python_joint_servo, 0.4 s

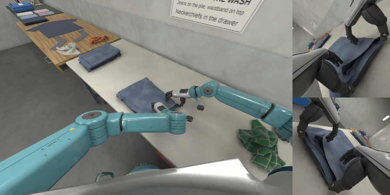R joints 40 59 -54 102 80 -40 -26, 469 -229 870, 8 11 -99, 59 80 14, 71, tips 15 4 124, 21 90 125, 4 90 125. L joints 59 -13 -94 83 11 -106 106, 398 -118 871, 13 4 -99, -96 -25 -14, 71, tips 15 -3 124, 21 -90 125, 4 -90 125. Torso joints 340. Base. Head -8 52. Camera 131 -11 1389, 61 -9 -79, -14 -99 0
right.servo_j([0.701, 1.025, -0.946, 1.785, 1.400, -0.690, -0.462])
right.gripper.move(0.071)
right.move_thumb(0.015, 0.004, 0.124)
right.move_index(0.021, 0.090, 0.125)
right.move_middle(0.004, 0.090, 0.125)
left.servo_j([1.022, -0.235, -1.642, 1.451, 0.189, -1.853, 1.845])
left.gripper.move(0.071)
left.move_thumb(0.015, -0.003, 0.124)
left.move_index(0.021, -0.090, 0.125)
left.move_middle(0.004, -0.090, 0.125)
torso.move(0.340)
base.move(0.000, 0.000, 0.000)
head.move(-0.139, 0.908)

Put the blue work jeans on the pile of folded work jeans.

right.servo_j([0.680, 1.007, -0.965, 1.731, 1.458, -0.640, -0.565])
left.servo_j([0.944, -0.238, -1.630, 1.403, 0.085, -1.822, 1.813])
left.gripper.move(0.072)
